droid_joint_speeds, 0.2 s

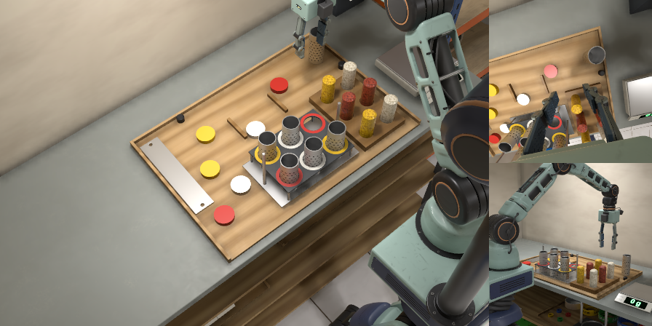R joints 14 40 3 75 -2 64 -11, 611 -132 175, 2 0 -100, -2 -100 0, 60. Torso joints 402. Base. Camera -191 656 1286, 46 -32 -83, -62 -78 -5

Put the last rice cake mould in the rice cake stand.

[0.20, 0.65, -0.02, -1.13, 0.01, 0.56, -0.27, 0.57, 0.000, 0.000, 0.000, 0.00]
